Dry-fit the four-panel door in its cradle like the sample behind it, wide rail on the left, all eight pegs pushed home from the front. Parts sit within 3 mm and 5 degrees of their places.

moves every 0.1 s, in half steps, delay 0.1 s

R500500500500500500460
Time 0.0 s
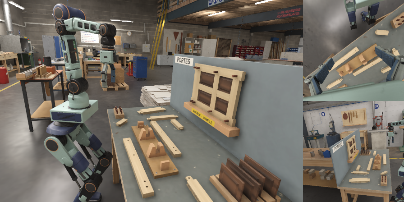C517 R444552485500600500507500600138e369476532

R500502498503506510460
R502506496509514525460
R507516491515522541460
R508526485520530548460
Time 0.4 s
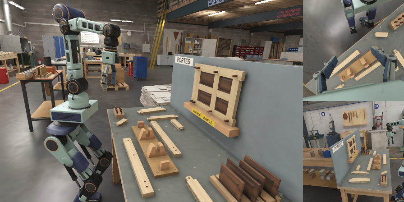C517 R444553484483598506517496599104e384475530

R512536479524534548460
R513546474525538543473
R516560468525542539500
R520572462524548532500
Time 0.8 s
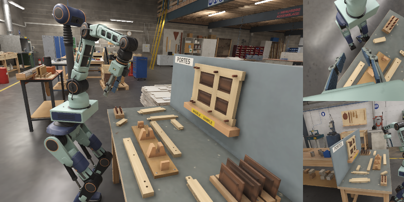C517 R447563479457584532546490588062e417485518

R523582453516552518500
R524594445504556504500
R524594445487554491500
R522590445470550481500
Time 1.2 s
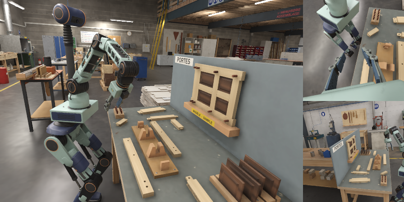C517 R452583467469580551578490562062e430498503

R521578451455542479500
R519566456447534480500
R517560458442528483500
R515556456438524485500
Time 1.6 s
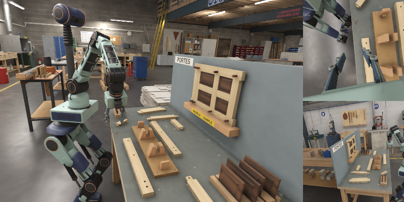C517 R456598457493597525591496541062e425492511

R520558447450516490500
R530566432469510493500
R552550426
R579516433
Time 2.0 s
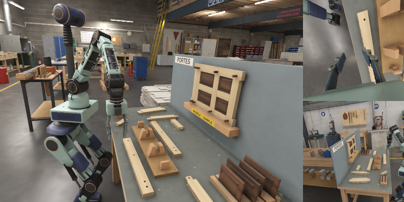C517 R463611444499600502594500533062e430495511

R599504452
R603518470e558562479
R583536485e549556486
R546550495
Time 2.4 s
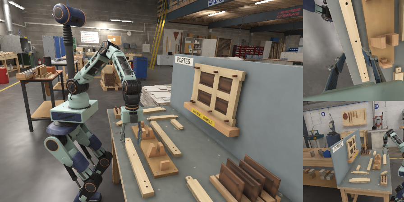C517 R484615437499600502594501533062e443509504

R516540498498500498500
hold
hold
hold
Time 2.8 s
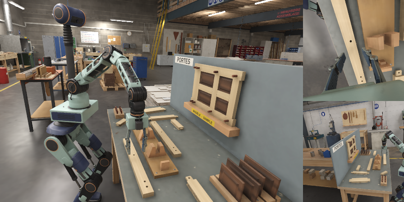C517 R486620436499600501594500533062e445512504

R500504500
R498522498
R494542499498500500500
R494550499
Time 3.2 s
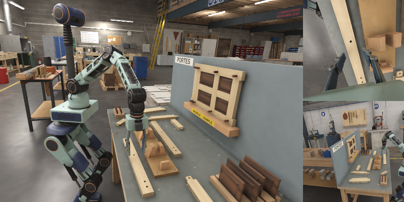C517 R485625436499600500594501533062e445513503

R496546498
R498540498
R500538500
R500522500
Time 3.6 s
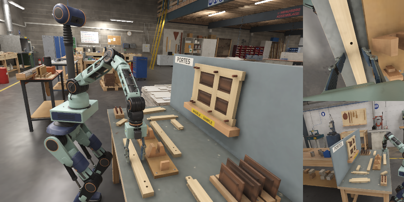C517 R485634436499600500594501533062e448517501

hold
hold
R500498500500500500460
R500500500500500500460
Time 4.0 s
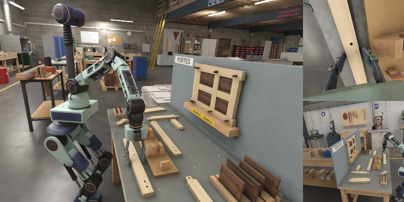C517 R484635436499600500594501533059e448517501

R500500500500500500460
R500500500500500500460
R500500500500500500490
R500500500500500500490
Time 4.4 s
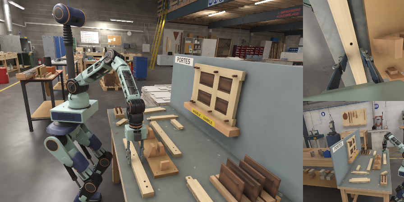C517 R484635436499600500594501533044e448517501

R500498500500500500490
R500484500
R500468500
R500462500
R500466500
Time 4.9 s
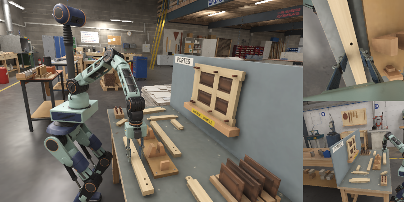C517 R484630436499600500594501533044e446515502

R500480500
R500492500
hold
hold
R502488496506496483500
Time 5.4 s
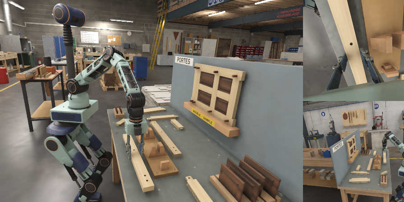C517 R484627436499600500594501533044e446514502

R503478492512490468500
R500470486517488458500
R504472485519488454500
R504470485517488452500
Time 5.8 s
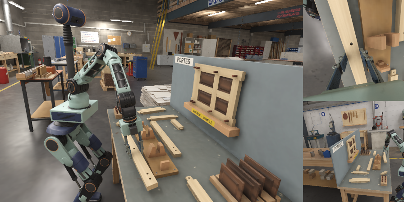C517 R485623434523597511589475539044e433507491

R503470490517490452500
R504470496517490452500
R504470500517492452500
R505468507514494450500
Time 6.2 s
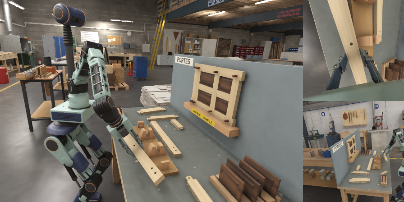C517 R486618432553581525571441540044e419507478

R506466517514494450500
R507466529514496450500e457518461
R510466539516498450500
R515466557519502452500
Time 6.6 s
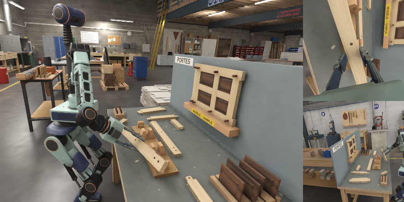C517 R488611437577553535542416533044e409511469

R520468572521506453500
R526478590521508457500
R531488599522508465500
R536502603525510473500
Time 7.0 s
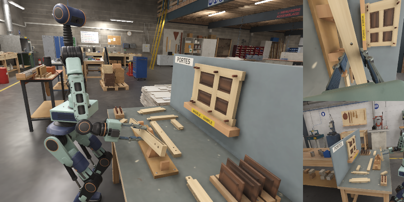C517 R493605454592518535513402518044e404515464

R537516598524508479500
R528530573519504488500
R520538548511502495500
R508524521506502497500
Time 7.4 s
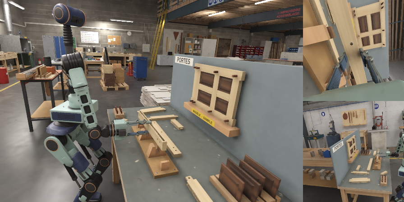C517 R499609473595501531501400501044e409525459

R503508506
hold
hold
R498516500500498502500
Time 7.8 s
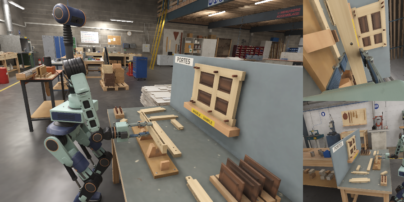C517 R500612475595500530500400500044e409526458

R498534502500496502500
R500542502
R500540500
R498538500500500502500
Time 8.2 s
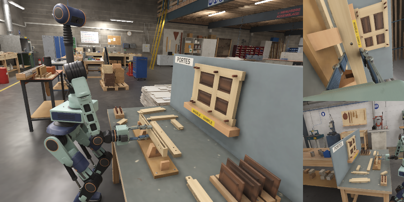C517 R500619475595501532501400500044e411534456

R498534500500500502500
R498526500
R498522500
hold
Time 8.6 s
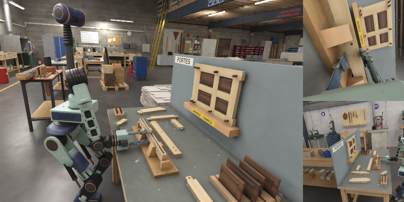C517 R500626475595502532502400500044e412539454

hold
hold
R498500498500500500510
R498498498500500500507
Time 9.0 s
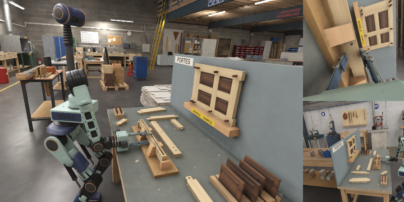C517 R500626475595502532502400500045e412539454

R498498498
R494502499
R475500491
R452500483500500498489
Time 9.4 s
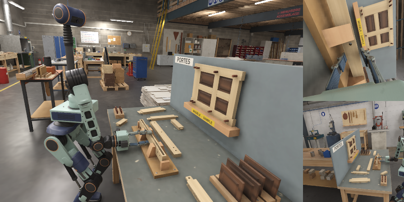C517 R499626475595502532502400500051e411538454

R437500479502500500500
R437494481504496502500
R446476488512484513500
R457450493519472526500
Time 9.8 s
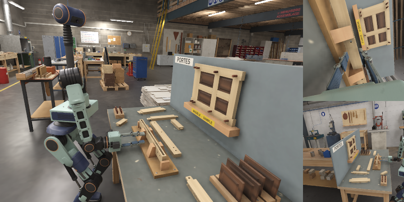C517 R487625471594503534504400498040e405534454

R470430497516466538500
R482422504511464547500
R497426506504466552500
R505434507494470555500
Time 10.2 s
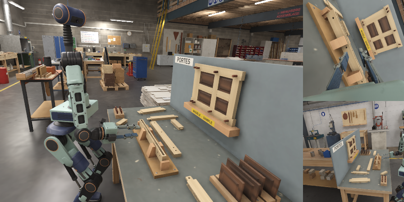C517 R481610470579525556535407492040e408511468

R511444509486474556500
R515452510480476555500
R521464508474480551500
R525472507467484550500
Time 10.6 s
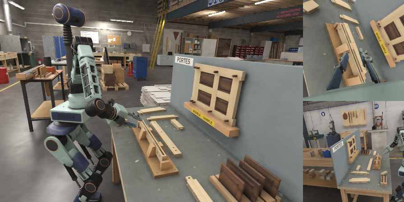C517 R483598471550559563569429513040e415498487

R529482509463488548500
R535492508461492547500
R541504509457496543500
R548516511452502538500
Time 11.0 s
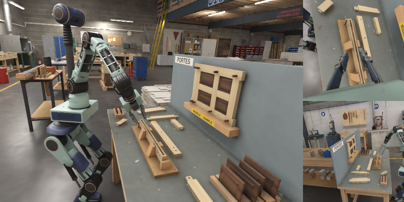C517 R490595473518588544586464535040e424494502

R551534510449510532500
R555552510450514524500
R545558507461514514500
R527554505472512505500
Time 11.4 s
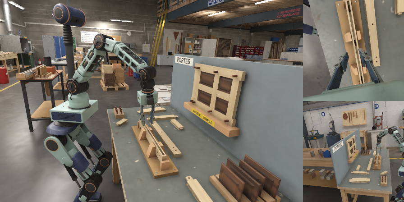C517 R502603475500600509593496536040e436498516

R508532501486508500500
R500512502
hold
hold
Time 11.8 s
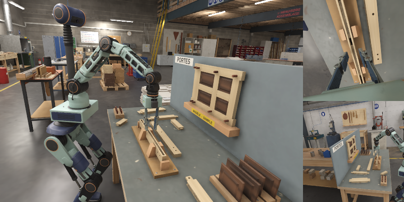C517 R504608476500600500595500532040e437498518

hold
hold
R500524498500502500500
R500546496
R500550498
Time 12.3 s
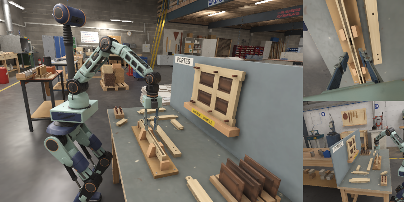C517 R503612476500600500595500531040e439500518

R498544498
R498540500
R500538500
R502522502
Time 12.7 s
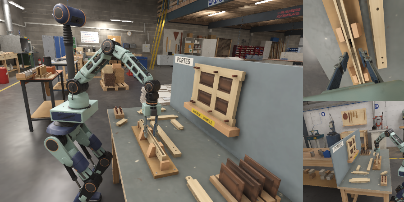C517 R503621475500600500595500531040e442504516

R500506502
hold
R500500500500500500460
hold
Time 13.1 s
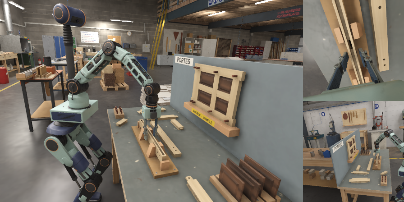C517 R503623475500600500595500531040e442504516

hold
hold
hold
hold
hold
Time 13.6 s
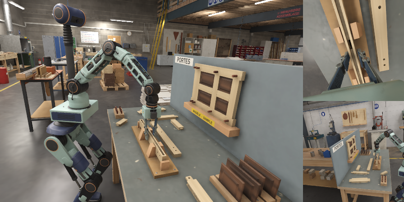C517 R503623475500600500595500531022e443504516

hold
R500496500
R500480500
R500460500e490488515
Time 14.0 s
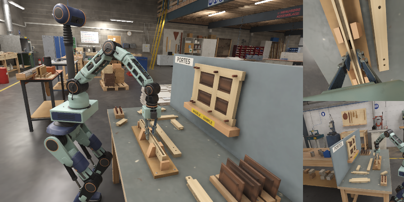C517 R503623475500600500595500531022e442503517

R498448500e486482516
R498444500e483480510
R500434498e479478508
R500428498e477478507
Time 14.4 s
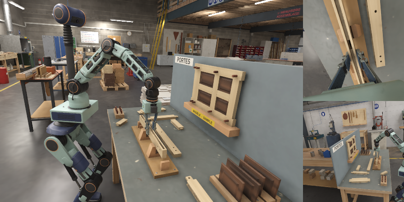C517 R503612475500600500595500531022e438499519

R500436500e481482506
R498450500e487486506
R500472500e492492503
Re498498500
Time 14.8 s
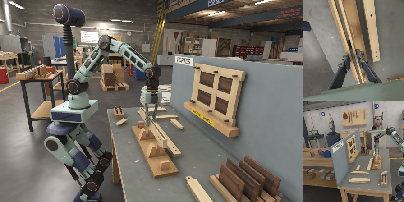C517 R503599475500600500595500531022e435496520

hold
hold
B500500501
B502497509
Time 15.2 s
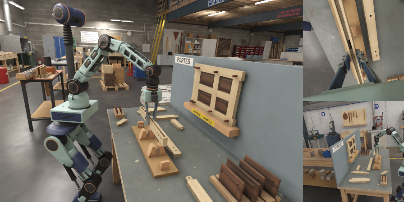C517 R503599475500600500595500531022e435496520

B505491524
B509485540
B511480553
B514477563
